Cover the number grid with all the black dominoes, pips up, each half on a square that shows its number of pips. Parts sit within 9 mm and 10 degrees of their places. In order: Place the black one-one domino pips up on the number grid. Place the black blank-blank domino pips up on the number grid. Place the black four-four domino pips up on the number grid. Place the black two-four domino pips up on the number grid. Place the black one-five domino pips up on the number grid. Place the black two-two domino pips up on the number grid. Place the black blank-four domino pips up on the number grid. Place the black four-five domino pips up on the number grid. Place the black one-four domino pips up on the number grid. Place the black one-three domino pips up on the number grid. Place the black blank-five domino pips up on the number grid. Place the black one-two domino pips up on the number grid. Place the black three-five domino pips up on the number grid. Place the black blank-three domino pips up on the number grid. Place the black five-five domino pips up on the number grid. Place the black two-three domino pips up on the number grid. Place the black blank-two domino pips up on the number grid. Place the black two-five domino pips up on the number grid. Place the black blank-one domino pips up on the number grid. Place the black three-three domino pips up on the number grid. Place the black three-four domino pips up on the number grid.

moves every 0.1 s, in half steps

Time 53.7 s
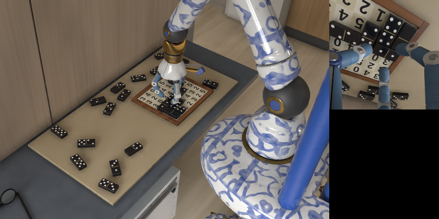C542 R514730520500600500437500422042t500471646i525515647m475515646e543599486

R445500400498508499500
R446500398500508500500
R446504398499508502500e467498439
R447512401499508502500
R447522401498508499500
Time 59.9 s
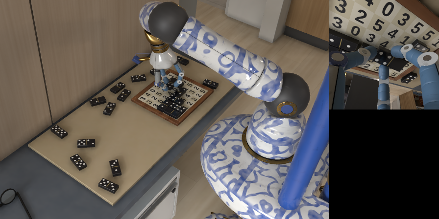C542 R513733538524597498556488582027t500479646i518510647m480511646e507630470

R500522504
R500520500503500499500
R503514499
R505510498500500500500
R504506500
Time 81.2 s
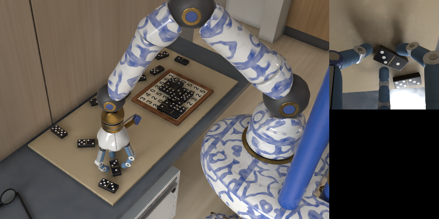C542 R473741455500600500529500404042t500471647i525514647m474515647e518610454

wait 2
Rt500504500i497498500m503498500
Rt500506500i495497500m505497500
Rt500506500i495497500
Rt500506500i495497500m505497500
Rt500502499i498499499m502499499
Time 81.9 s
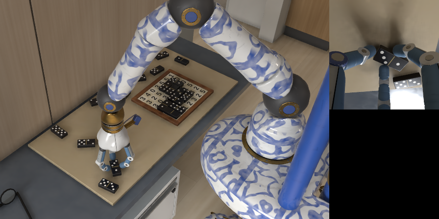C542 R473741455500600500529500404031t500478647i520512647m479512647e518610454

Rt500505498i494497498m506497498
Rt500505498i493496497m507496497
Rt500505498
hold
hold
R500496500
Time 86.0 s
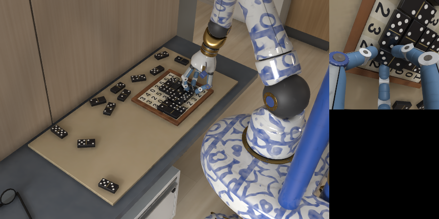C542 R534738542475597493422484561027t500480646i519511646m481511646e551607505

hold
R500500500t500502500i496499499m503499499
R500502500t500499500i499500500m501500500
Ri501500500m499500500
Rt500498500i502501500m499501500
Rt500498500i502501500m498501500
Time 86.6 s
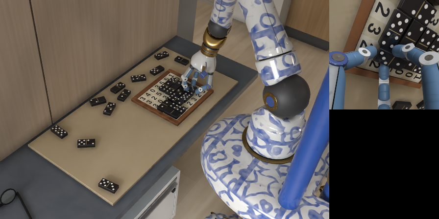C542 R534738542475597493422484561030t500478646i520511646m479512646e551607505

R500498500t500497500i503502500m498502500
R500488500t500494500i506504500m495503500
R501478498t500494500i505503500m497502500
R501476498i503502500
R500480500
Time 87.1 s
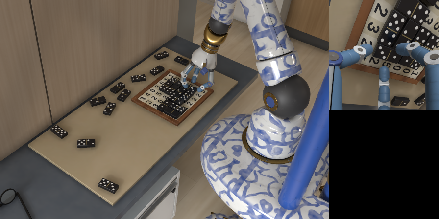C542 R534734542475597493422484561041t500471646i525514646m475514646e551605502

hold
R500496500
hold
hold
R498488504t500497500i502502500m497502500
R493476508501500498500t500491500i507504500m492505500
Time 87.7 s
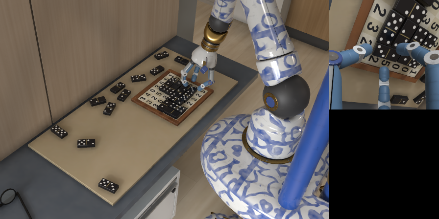C542 R534732542475597493422484561042t500471646i526515646m475514646e552604501

R471474523502504492500t500486500i512507500m488507500
R448480542500506484500t500487500i511506500m488507500
R428492561501508478500t500492500
R418502572500510475500i504502500m496502500e408568498
R414516574501510473500
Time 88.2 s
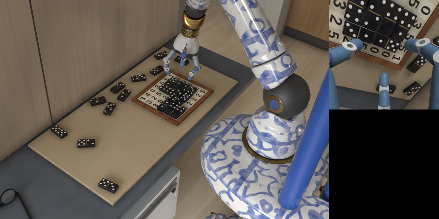C542 R520729555490599494425496566072t500456647i537522647m462522647e536612498

R416530571500510475500
R432532559502508480500
R453526540502506488500
R476514519501502494500
hold
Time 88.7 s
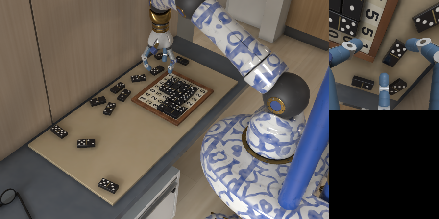C542 R505735568506600494429509570072t500456647i538522647m462522647e523633504

hold
hold
R502518501
R502532501
R500528500
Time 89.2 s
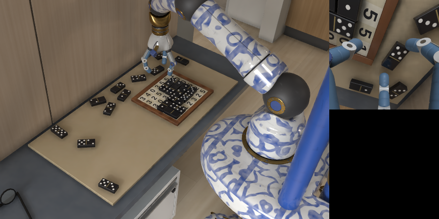C542 R505739568506600494429509570072t500456647i538522647m462522647e523635504

R500516500
R500508500
hold
hold
hold
Rt500505500i496498500m504498500
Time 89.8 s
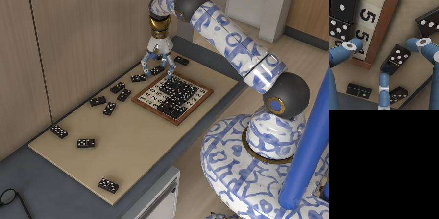C542 R505741568506600494429508570072t500456647i538522647m462522647e523637505

hold
Rt500505500i496498500m504498500
Rt500501500i499499500m501499500
Rt500504499i496497499m504497499
Ri496497499m504497499
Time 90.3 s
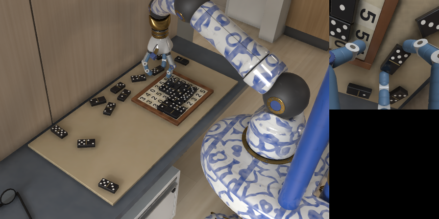C542 R505741568506600494429508570064t500460646i535520647m465520647e523637505

Ri496498499m504498499
Rt500502500i496499500m504499500
hold
hold
Rt500498501i499501500m501501500
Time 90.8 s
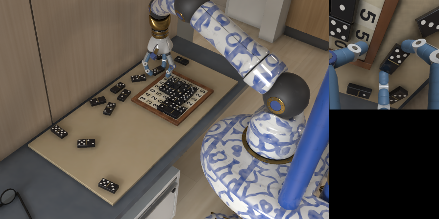C542 R505741568506600494429508570059t500464646i533518647m466518647e523637505

Rt500498501
R500488500i498501500m502501500
R503470499500498500500
R509460496500484500500
R522462489500462500500
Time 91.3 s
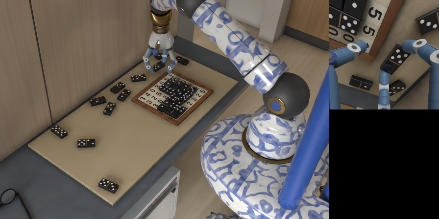C542 R507735567506600495423508563061t500462647i534519647m466520647e524633504

R535474485500438500500i497500500m503499500e513454484
R544486483500422500500
R546496482501414498500
R549500481501412498500i496499499m504499499
R548500478498412499500
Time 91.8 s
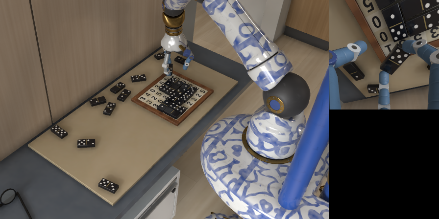C542 R519732562508600501400508494061t500462647i534520647m467519647e530620501

R548500478498412499500
R550502479500410500500i496499499
R549502481501412498500m504499499
R542502482501424498500i496499499
R530502487498442499500
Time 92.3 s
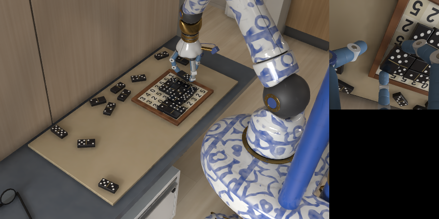C542 R531733557505600506433508426060t500462647i533519647m467519647e543610502

R520500493498466499500i495499499m505499499
R508500498500486500500
R501500498
Rm505500499
hold
R500506500
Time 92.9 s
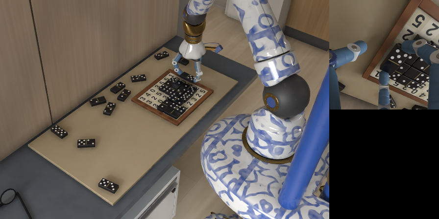C542 R532733557504600507442508419060t500462647i533519647m467519647e546608503

R499516502499498502500e492512507
R497522501497496501500i494498499e493516510
R497520496
R500512496500500500500m506499499
R502506496i494499499
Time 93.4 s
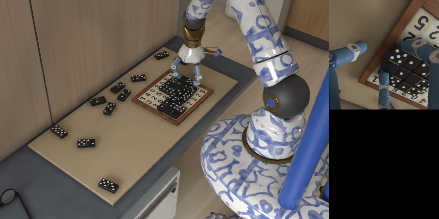C542 R532738556504600506443507418060t500462647i533518647m467519647e545611505

hold
R499502502
hold
R500502504
hold
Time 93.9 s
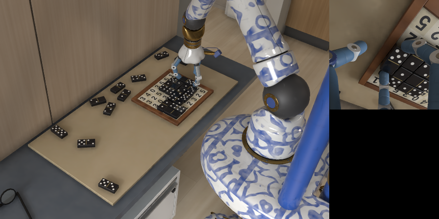C542 R532738557504600506443507418060t500462647i533518647m467519647e545612505

R501500503i493500499
Rm507499499
hold
hold
R500500500t500495500i499502500m502502500
Rt500493500i501503500m500503500
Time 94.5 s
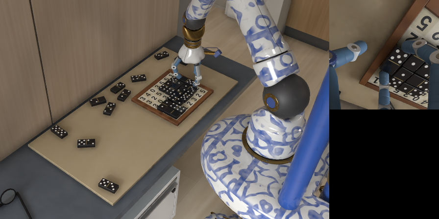C542 R532738557504600506443507418061t500462647i533519647m467519647e545612505

Ri502504500m499504500
R500500500i502503499m498503499
Ri502502499m497502499
R500498500i503500500m497500500
R500488500m497499500
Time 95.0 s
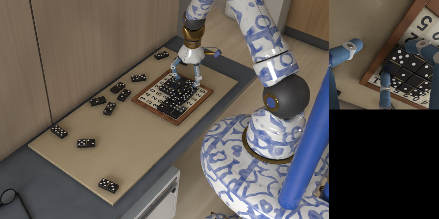C542 R532738557504600506443507418071t500456647i536523646m464523646e545612505

R501478498
R501476498
R500480500
Ri501500500
R500496500
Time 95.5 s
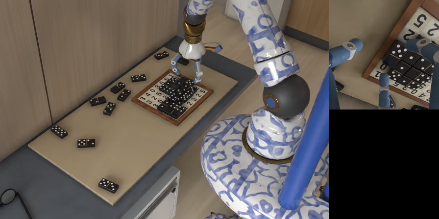C542 R532734557504600506443507418072t500456647i538523647m462522646e546609503

hold
hold
R498492499t500503500i498498500m502499500
R491482500500504500500t500509500i493496500m507496500
R464482494499518502500t500512500i490494500m510494500
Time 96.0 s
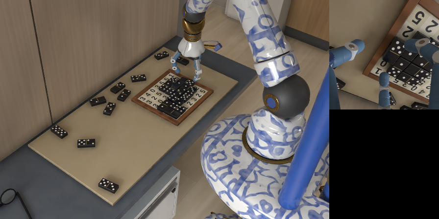C542 R530731557504600506440507420064t500461647i535520647m465520646e546608502

R433486489499532502500t500513500i489494500m510494500
R408492484497544501500t500502500i497499500m502499500
R392496480496552503500t500504499i495497499m504498499
R385506481497556505500t500502500i497498500m503498500
R385516481497556505500t500505499i496498499m503498499
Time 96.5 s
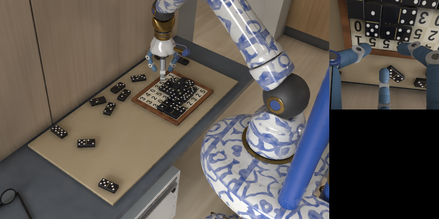C542 R504731552503600501411504454045t500470647i526515646m473516646e532614497

R390524481499554506500i497498499m503498499
R392530480499552506500t500501500i500500501m499500500e440556481
R415526485500542504500t500502500i497498500m502499500
R439520490501530503500t500499501i500500501m500500502
R469510494501516503500m501500501
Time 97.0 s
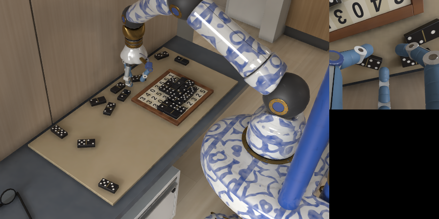C542 R481737548501600500400501491041t500472647i524514647m475515646e518627493

hold
Rt500499500
hold
hold
hold
R500508500
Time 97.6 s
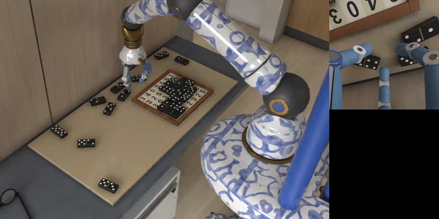C542 R481737548500600500400500491042t500471647i524514647m475515647e518628493

R500516500
R500518500
R500516500
R498510495
R496502491
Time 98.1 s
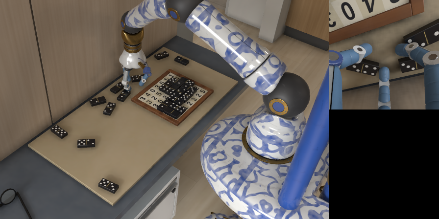C542 R481741547500600500400500491041t500471647i524514646m475515647e517630494

R494500485i502501500
R492500485
R492500485
R495500488
R498496495
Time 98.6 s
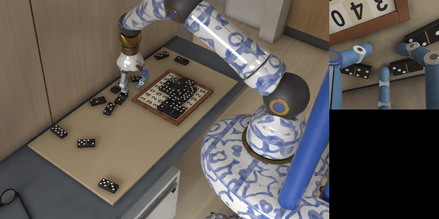C542 R479741544500600500400500491042t500471647i525515646m475515647e516629491

R500490500
R501480503
R501476503
R502484501
hold
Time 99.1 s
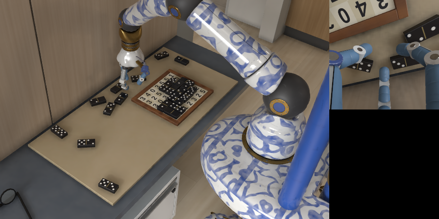C542 R479737544500600500400500491043t500471647i525515646m475515647e517627491

hold
R498492499
R497484496500494500500
R495482488500472500500
R491486479500448500500
R487494470500430500500
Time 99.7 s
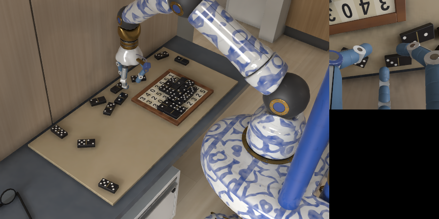C542 R478734542500600500404500471043t500471647i525515646m475515647e519624490

R485500465498418499500
R485508465498414499500e504494497
R484516466500418500500
R486516472500432500500
R491510479500452500500
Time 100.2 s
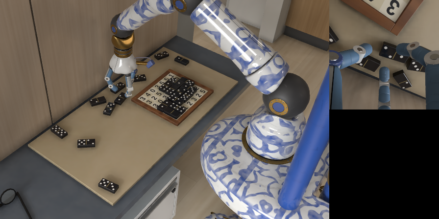C542 R474736533500600500449500414043t500471647i525515646m475515647e520622490

R497506489500476500500
hold
hold
hold
R500510500
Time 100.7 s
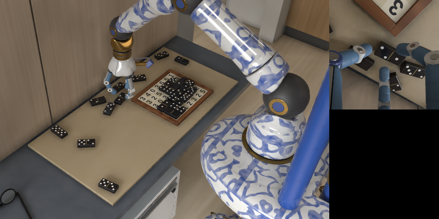C542 R473737532500600500458500409043t500471647i525515646m475515647e520622490

R500520500
R500520500
R500514500
R500506500500498500500
R500502500
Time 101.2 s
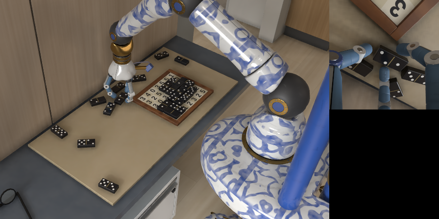C542 R473741532500600500459500409043t500471647i525515646m475515647e519625491

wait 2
Rt500503500i498499500m502498500
Rt500506500i496498500m504497500
Rm504497500
Rt500506500i496498500m505497500
Rt500504500i496498500m505498500
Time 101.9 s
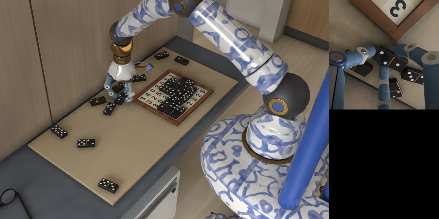C542 R473741531500600500459500409033t500477647i522513646m479512647e519625491

Rt500503500i496498500m504498500
Ri500499500m501499500
Rt500504498i496497498m505497497
Rt500505497i494497497m507496496
Rt500506498i493496497m507496497
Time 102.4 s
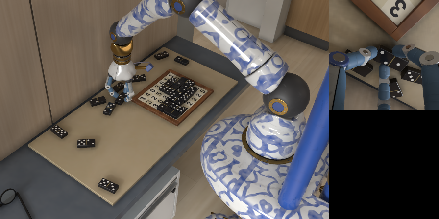C542 R473741532500600500459500409027t500480646i520511646m482510646e519625491

hold
hold
R500496500
R503476499
R510456499499502502500
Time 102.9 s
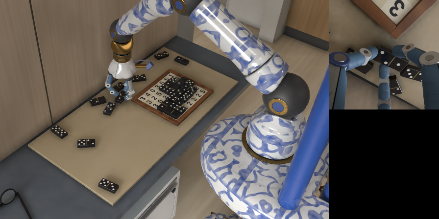C542 R474738531500600500459500409027t500480647i520511646m482510646e520623491

R534454496500504504500
R562464495499506506500
R587478490499508511500
R601490489498508512500
R609496488499508511500
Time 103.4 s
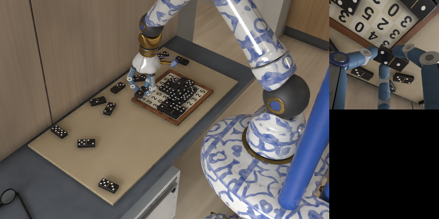C542 R494731529491600500453495412027t500480647i520511646m482510646e534608491

R610500489499510511500
R610502489501510512500
R610504489501510512500e583470520
R607504488499510511500i493498498e587476524
R601506489499510511500e597484527
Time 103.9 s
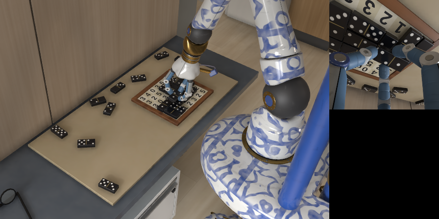C542 R523732526480598502446490417027t500480647i520512646m482511646e557598496

R582504492500508509500e583492523
R557502495499504506500e563496514
R529502497e533498506
R510502499e510500503
hold
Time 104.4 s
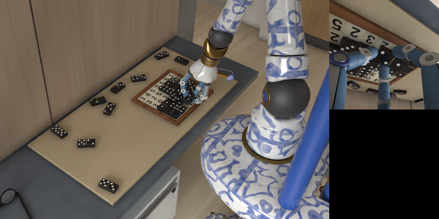C542 R533733525476597502444488418027t500480647i519512646m481511647e571597499

hold
R499510502500498500500
R499518502500496500500
R499520502
R497516501
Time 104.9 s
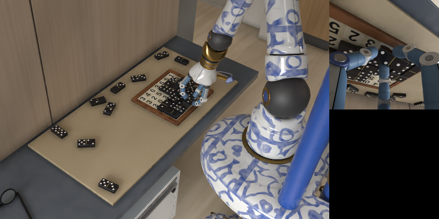C542 R533736525476597502445488417027t500480647i519512646m481511647e570600503

R497508501
R495504502
R495504502i494496497m507498497
R497504501
hold
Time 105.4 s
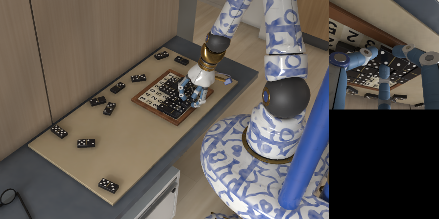C542 R532738526476597501445488417026t500481647i520512646m482511646e570601504

R500500500
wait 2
R500500500t500502499i496498499m503498499
R500502500t500500499i499500500m501500500
Rt500499500i501501500m499501500
Rt500498500i501501500m498501500
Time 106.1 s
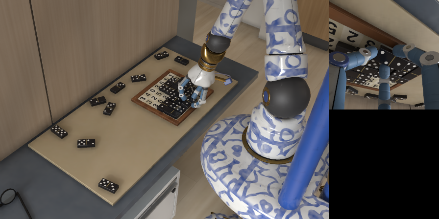C542 R532738526476597502445488417028t500479646i521512647m481511646e570601505

R498500499t500498500i502501500m498501500
R498494499t500497500i503502500m497502500
R499478497t500493500i507504500m495503500
R496464491500504500500i504503500
R480464466498516499500t500495500i501501500
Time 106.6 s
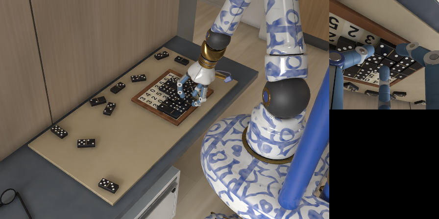C542 R531734525476597502444488418040t500473647i526515646m477514646e569598500

R460472440497526496500
R445484418499536493500i499499500m499500500
R437492402498544492500
R434496396497546494500
R434498396497544494500
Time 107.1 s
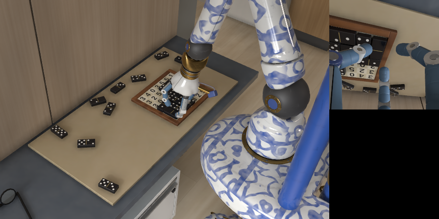C542 R518730503483598507419491442042t500471647i525514646m475515646e550592479

R433500397497544494500e424504384
R431500397495544493500
R434500396494544494500
R431498392494546494500
R433498393493546496500
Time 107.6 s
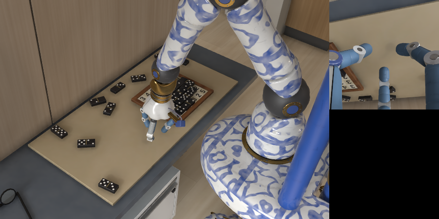C542 R500730476493599509402495481042t500471647i525514646m475515646e534595447

R433500393493546496500
R433508393493546496500
R433516393492546498500e477544417
R435524394489546499500e477550426
R439528399489546499500
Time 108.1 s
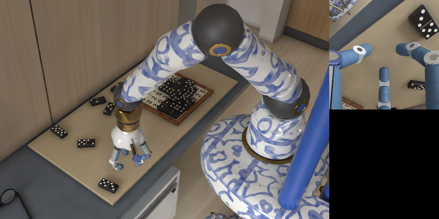C542 R482733447500600504403499524042t500471647i525514646m475515646e528606422

R449526418491538500500
R462520441495526502500
R479510468497516501500
R493504487497506501500
hold
